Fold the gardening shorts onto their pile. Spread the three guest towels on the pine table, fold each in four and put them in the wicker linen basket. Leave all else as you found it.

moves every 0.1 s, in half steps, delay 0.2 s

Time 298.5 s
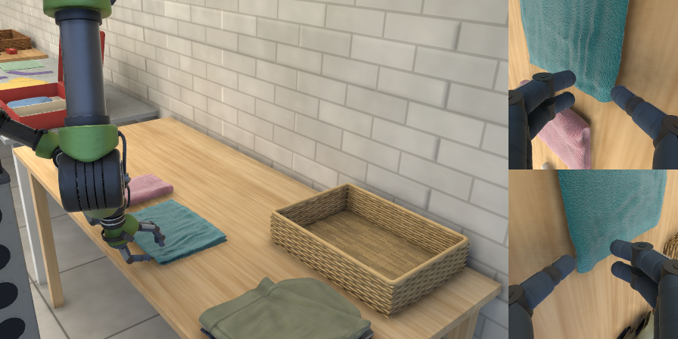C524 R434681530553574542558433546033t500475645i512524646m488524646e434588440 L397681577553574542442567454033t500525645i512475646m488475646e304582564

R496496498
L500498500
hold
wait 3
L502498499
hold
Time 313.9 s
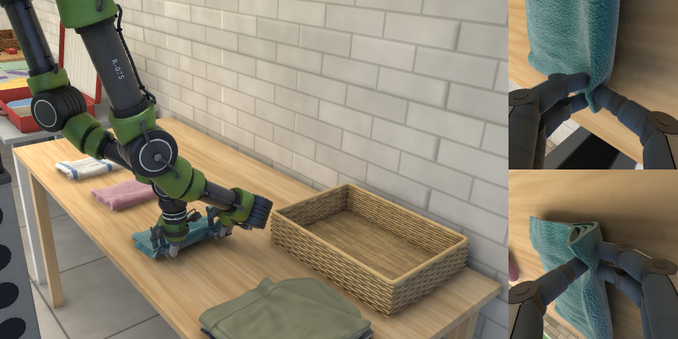C524 R473683562463581547550559437003t500489645i512508646m488509645e445593490 L440683536463581546551559437002t500509643i512488645m488490646e378592552

hold
R501496497t500522488i500484493m500484493 L499496496t500482490i500514493m500518491
R503494493t500509495i500496497m500496497 L503496493t500495497i500504498m500505496
R504494492t500492500i500510501m500510501 L503494491t500511502i500492501m500491500
R506494491t500487501i500515501m500515501 L503494491t500516502i500488501m500487500
R506494491t500485501i500515501m500515501 L503494491t500517503i500487502m500486501
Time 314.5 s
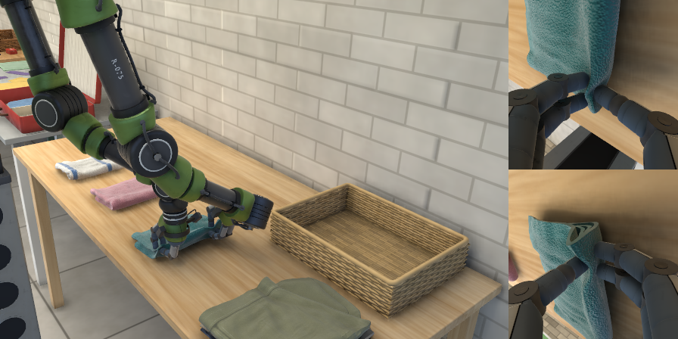C524 R473683561463581546551559437007t500487644i512511646m488512645e445593490 L441683535463581546551559437007t500511643i512487645m488488646e379592551

R503492491t500490501m500509501 L506494491t500511502i500492501m500491501
R503492491t500497500i500504500m500503500 L506494491t500503500i500497500m500497500
R503492491 L506492491t500499500
R506484487496500498500i500499500 L507484488498500497500
R509474485492500496500 L510474486493500493500
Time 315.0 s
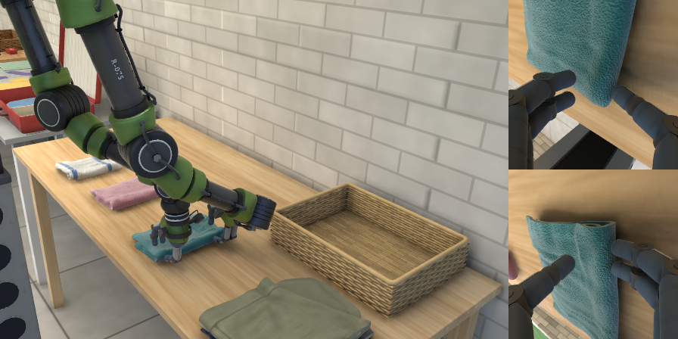C524 R475682559463581547551559437034t500474646i512525647m488525647e445593489 L442683533463581546551559437034t500526646i512475647m488475647e381591550

R511466483490500492500 L511466483490500492500
R509462485488500489500 L509464485487500492500
R505460489485500488500 L505460489485500488500
R499456496481500486500 L502458496483500485500
R497454499480500484500 L498454501480500484500
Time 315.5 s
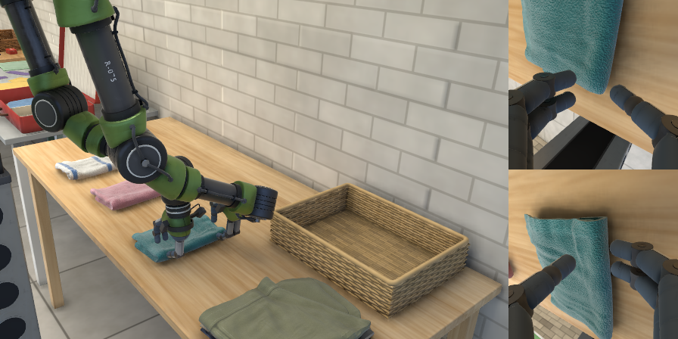C524 R478676556468586541554552433033t500474645i512524647m488524646e439595485 L445677530468586540554551433032t500525646i512476646m488476647e378593552

R497454502480500484500 L495454503480500484500
R497466502 L495466503
R498480501494502494500 L497482502494500494500
R497492499
R499498498499500498500
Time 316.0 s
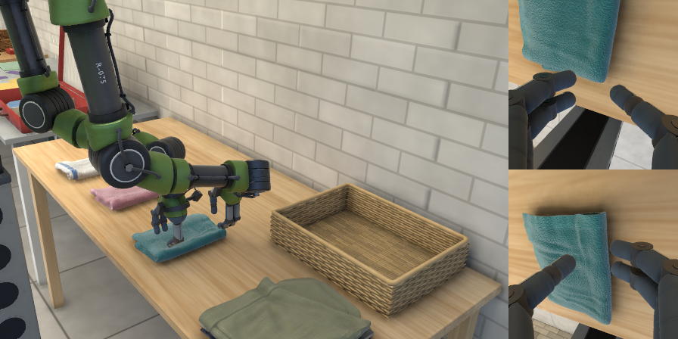C524 R478669556476592530557539428033t500474645i512524647m488524646e432596482 L445669530476593529558538428032t500525646i512476646m488476647e369595556

hold
hold
hold
hold
hold
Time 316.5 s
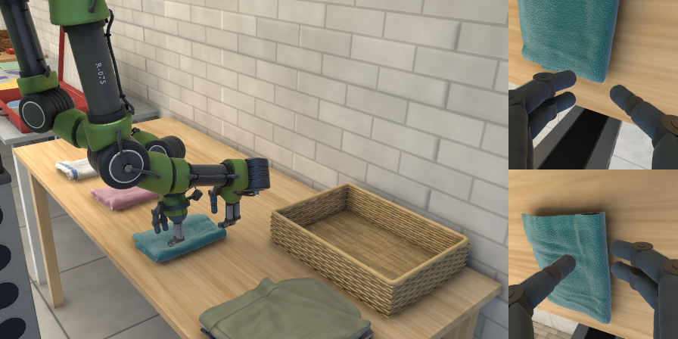C524 R478669556477593530558538428033t500474645i512524647m488524646e432596482 L445669530476593529558538428032t500525646i512476646m488476647e369595556

R496496501 L494496499
hold
hold
hold
hold
R495498503496500498500t500491500i500509500m500509500 L495498503496500498500t500509500i500492500m500492500
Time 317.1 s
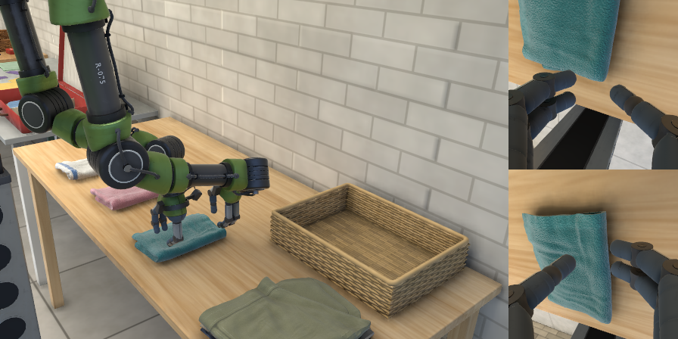C524 R477669556477593530558538428033t500474645i512524647m488524646e432596482 L445669530476593529558538428032t500525646i512476646m488476647e368595556

R493498507494500494500t500489500i500511500m500511500 L493498507492500496500t500511500i500489500m500489500
R486498512490500492500t500491500 L490498514489500490500
R484496515487498492500 L489498517486500490500
R482496517483498489500 L487498520485502488500i500498500
R482496519482500488500 L487498520482502488500
R482498519483500485500 L485498522483502485500
